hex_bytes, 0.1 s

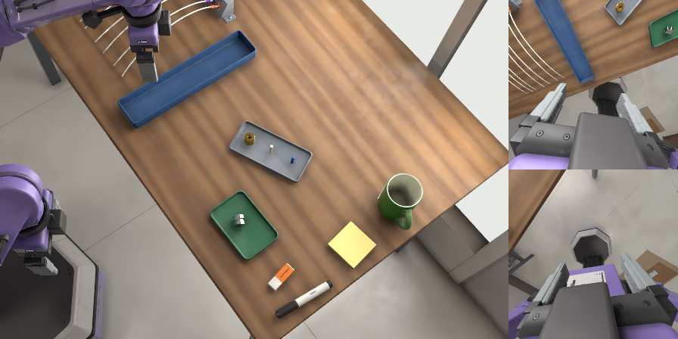R -302 1015 298, 0 100 0, 4 0 -100, 94. L -154 995 667, 0 100 0, 4 0 -100, 93. Camera 1283, 4 92 39, 100 -5 0

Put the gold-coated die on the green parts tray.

80080080080080080000085781782880283981C186
